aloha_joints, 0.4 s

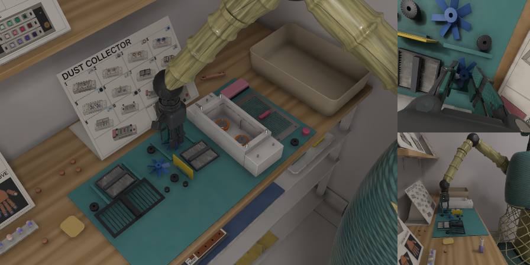R joints 123 -7 18 91 -20 -34 128, 777 -1 34, 0 0 -100, 100 -9 0, 33. Torso joints 642. Base. Camera 82 604 1124, 45 -47 -76, -73 -69 0
[2.151, -0.116, 0.312, 1.595, -0.357, -0.595, 2.233, 0.29, 0.642, 0.000, 0.000, 0.000]

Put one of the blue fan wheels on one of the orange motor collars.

[2.151, -0.115, 0.312, 1.594, -0.357, -0.595, 2.232, 0.00, 0.642, 0.000, 0.000, 0.000]
